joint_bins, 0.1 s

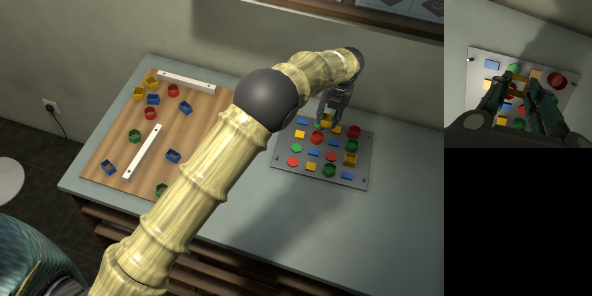R joints 128 21 -10 68 -6 -58 -18, 872 -560 85, 0 1 -100, -2 -100 -1, 35. Torso joints 602. Base. Camera -14 -488 1091, 54 17 -82, 31 -95 1

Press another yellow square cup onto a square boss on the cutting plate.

124 131 129 120 127 125 123 75 128 128 128 128
